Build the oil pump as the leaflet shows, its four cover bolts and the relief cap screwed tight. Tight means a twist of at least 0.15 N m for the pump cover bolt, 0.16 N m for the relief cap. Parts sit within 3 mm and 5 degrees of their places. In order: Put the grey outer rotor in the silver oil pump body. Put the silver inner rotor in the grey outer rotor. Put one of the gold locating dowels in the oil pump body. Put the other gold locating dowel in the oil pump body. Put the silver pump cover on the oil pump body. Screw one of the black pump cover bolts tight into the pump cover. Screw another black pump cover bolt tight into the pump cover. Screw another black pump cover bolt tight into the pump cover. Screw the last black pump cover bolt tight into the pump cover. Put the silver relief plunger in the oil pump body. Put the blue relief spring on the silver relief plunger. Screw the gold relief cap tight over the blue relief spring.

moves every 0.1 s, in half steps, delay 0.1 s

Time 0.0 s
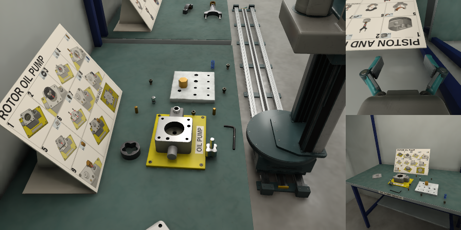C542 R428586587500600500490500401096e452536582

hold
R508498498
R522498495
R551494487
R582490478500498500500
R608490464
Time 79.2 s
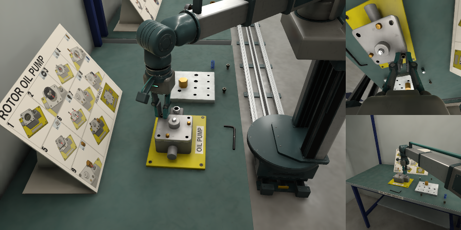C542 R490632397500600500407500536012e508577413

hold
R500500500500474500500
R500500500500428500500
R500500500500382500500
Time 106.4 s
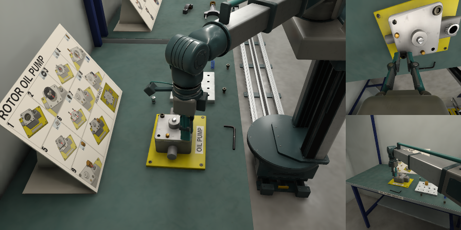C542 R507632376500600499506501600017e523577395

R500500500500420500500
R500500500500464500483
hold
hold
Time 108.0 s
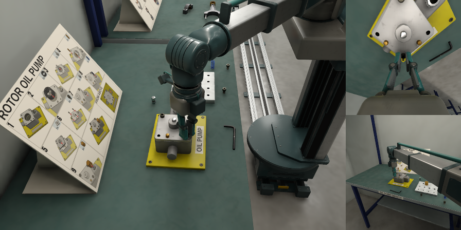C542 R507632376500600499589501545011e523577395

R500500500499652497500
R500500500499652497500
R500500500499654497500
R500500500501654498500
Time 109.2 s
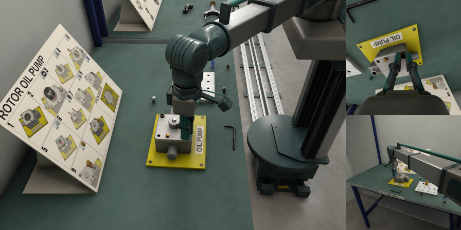C542 R507632376500600499446499416011e523577395

R500500500500654500500
R500500500500654500500
R500500500500652500500
R500500500498628499500
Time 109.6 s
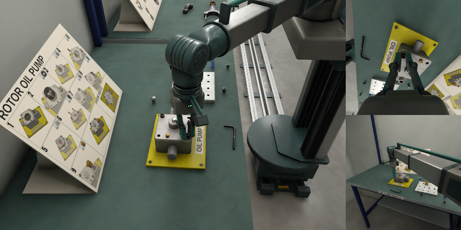C542 R507632376499600499401499488011e523577395

R500500500498582499500
hold
hold
hold
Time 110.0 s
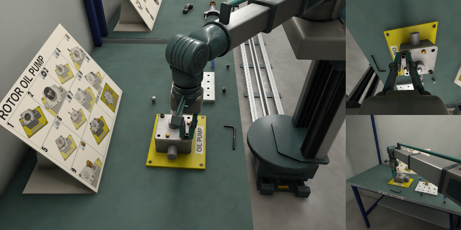C542 R507632376500600499403500523011e524577395

hold
R500500500500500500510
R500500500500500500506
hold
hold
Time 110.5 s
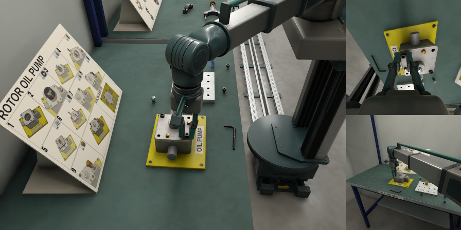C542 R507632376499600499403500523017e524577395

R500500500500492500500
R500500500500450500500
R500500500502404501500
R500500500502368501500
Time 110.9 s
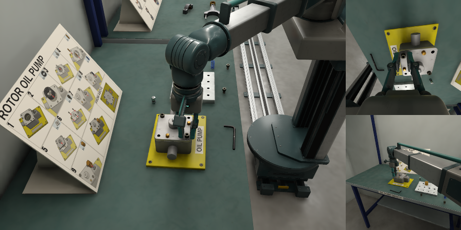C542 R507632376500600499400500502017e523577395

R500500500502352501500
R500500500500348500500
R500500500499346502500
R500500500499346502500
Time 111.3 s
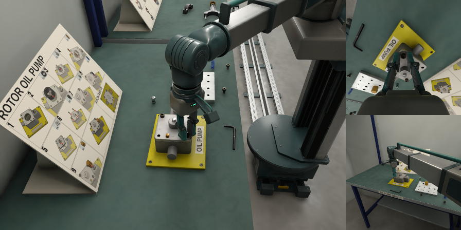C542 R507632376500600499432499426017e523577395

R500500500501346503500
R500500500502348501500
R500500500502348501500
R500500500502348501500
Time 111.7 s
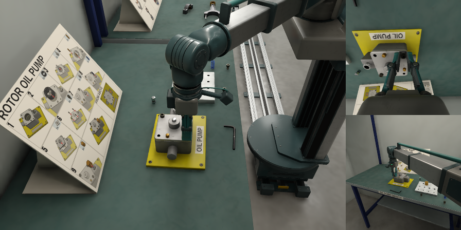C542 R507632376500600499513499401017e523577395

R500500500499346502500
R500500500499346502500
R500500500499346502500
R500500500501346503500
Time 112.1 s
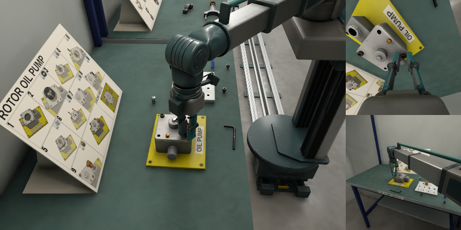C542 R507632376500600499584499446017e523577395

R500500500501348503500
R500500500501348503500
R500500500502348501500
R500500500502346501500
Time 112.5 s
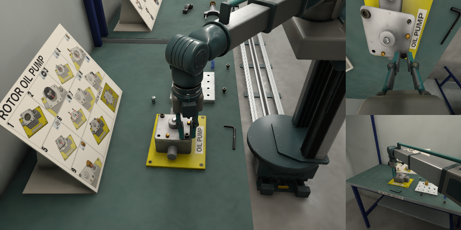C542 R507632376500600499595501530017e523577395

R500500500501346503500
R500500500501346503500
R500500500501346503500
R500500500502346501500
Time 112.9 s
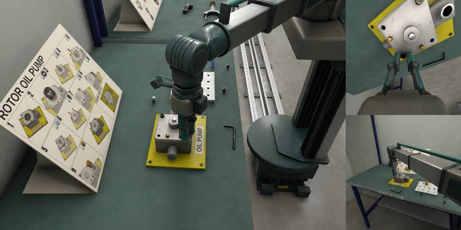C542 R507632376499600499538501592017e524577395

R500500500500354500500
R500500500500396500500
R500500500500442500483
hold
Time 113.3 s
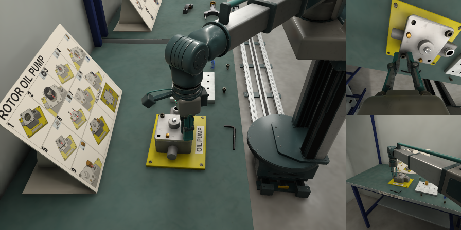C542 R507632376500600499473501596017e523577395

hold
hold
hold
hold
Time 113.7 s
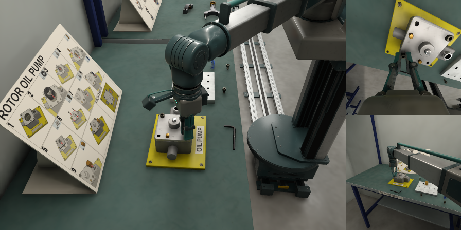C542 R507632376500600499471501596011e523577395

R500500500500510500500
R500500500500550500500
R500500500500596500500
R500500500498632499500
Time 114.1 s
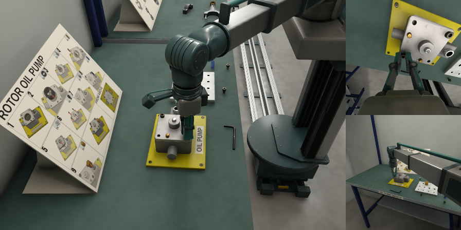C542 R507632376500600499493501600011e523577395

R500500500498646499500
R500500500498652499500
R500500500499654497500
R500500500499654497500
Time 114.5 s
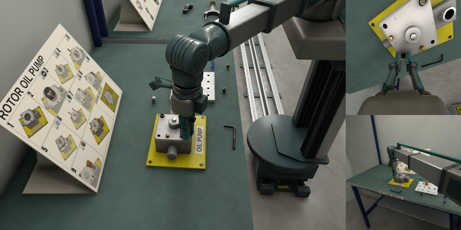C542 R507632376499600499570501572011e524577395

R500500500499654497500
R500500500501652498500
R500500500501652498500
R500500500499652497500
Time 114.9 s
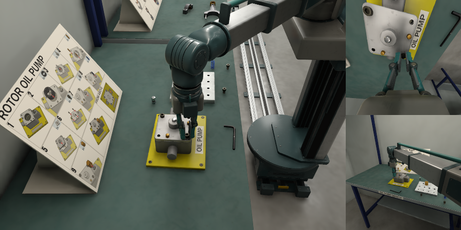C542 R507632376500600499600500493011e523577395

R500500500498654499500
R500500500498654499500
R500500500499654497500
R500500500499654497500
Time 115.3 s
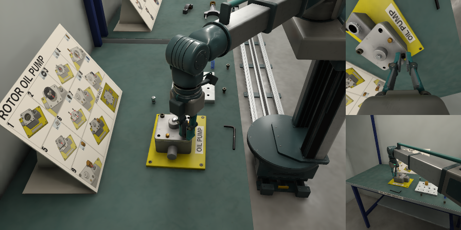C542 R507632376499600499559500419011e524577395

R500500500499654497500
R500500500498654499500
R500500500498652499500
R500500500498652499500
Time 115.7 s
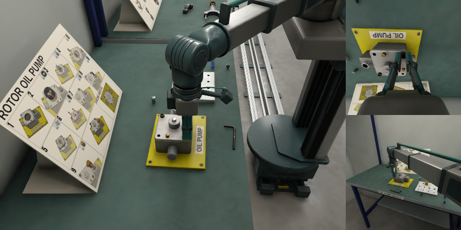C542 R507632376499600499475499403011e524577395

R500500500499652497500
R500500500499654497500
R500500500499654497500
R500500500498654499500
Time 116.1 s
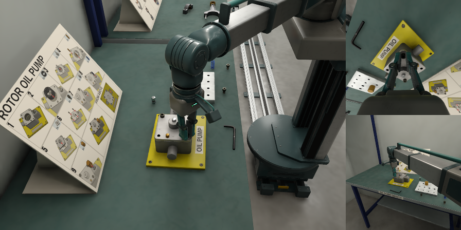C542 R507632376500600499410499456011e523577395

R500500500500646500500
R500500500500604500500
R500500500500558500500
hold
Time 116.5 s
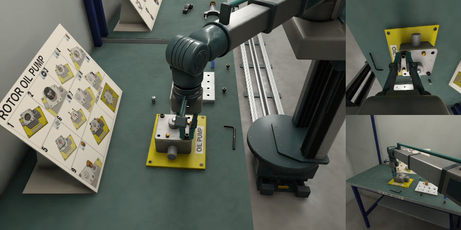C542 R507632376499600499402500521011e524577395

hold
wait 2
R500500500500500500510
R500500500500500500506
hold
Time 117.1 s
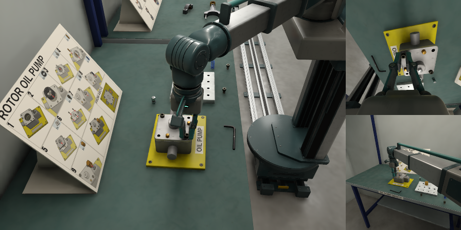C542 R507632376499600499403500523011e524577395

hold
hold
hold
R500500500500474500500
R500500500500428500500
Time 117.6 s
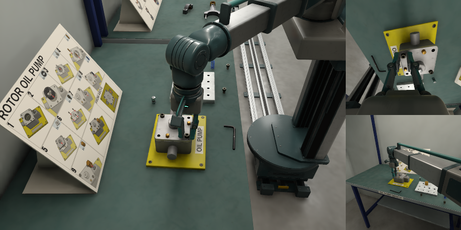C542 R507632376499600499402500521017e524577395

R500500500500384500500
R500500500502358501500
R500500500502350501500
R500500500501346503500
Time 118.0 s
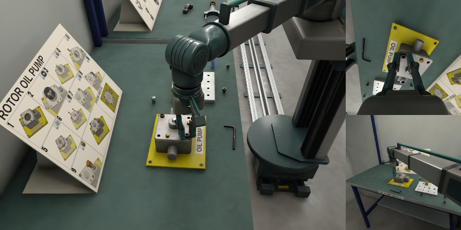C542 R507632376500600499412499452017e523577395

R500500500500346500500
R500500500500346500500
R498500499502346501500
R498500499501348503500
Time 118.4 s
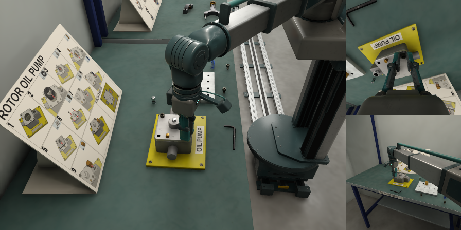C542 R507632376500600499481499402017e523577395

R500500500501348503500
R500500500499348502500
R500500500500346500500
R500500500502346501500
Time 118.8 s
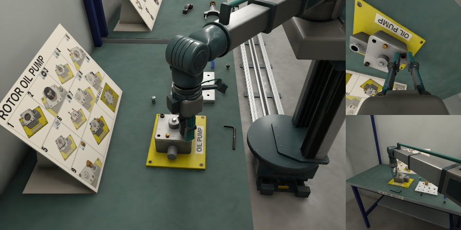C542 R507632376500600499562499422017e523577395

R500500500502346501500
R500500500501346503500
R500500500499346502500
R500500500499346502500
